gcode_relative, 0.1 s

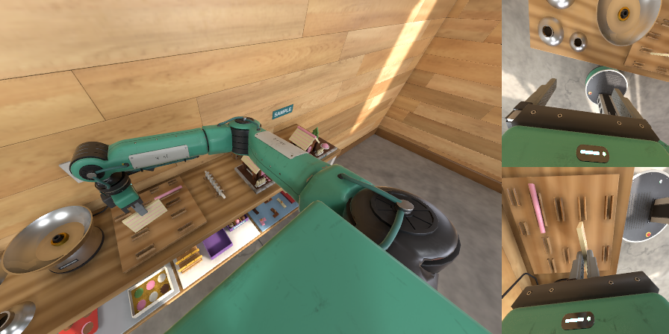R 544 44 128, -4 -4 -100, -99 -10 4, 7. L 449 374 314, 0 0 -100, 0 -100 0, 110. Base. Camera 118 -48 599, 54 -44 -71, -63 -78 0

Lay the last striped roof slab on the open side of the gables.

T1 G91 G1 X-1.3 Y-22.2 Z7.2 A-1.1 B1.2 C3.5 S4.5
